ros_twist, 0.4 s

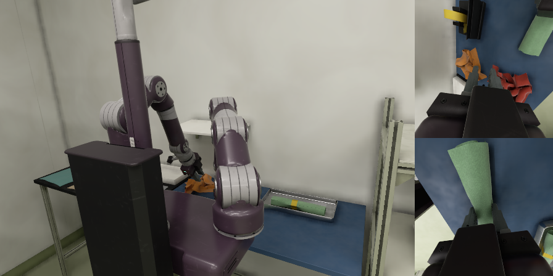R 404 32 851, 4 -1 -100, 100 -1 4, 36. L 458 194 975, 57 0 -82, -82 -1 -57, 26. Base. Camera -503 -461 1480, 82 51 -27, 51 -86 -6

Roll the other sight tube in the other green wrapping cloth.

right_twist: {linear: {x: 0.012, y: 0.003, z: -0.001}, angular: {x: 0.02, y: 0.49, z: 0.00}}
right_gripper: {position: 0.032}
left_twist: {linear: {x: -0.001, y: 0.000, z: 0.000}, angular: {x: 0.00, y: 0.00, z: 0.00}}
left_gripper: {position: 0.026}
cmd_vel: {linear: {x: 0.000, y: 0.000}, angular: {z: 0.000}}
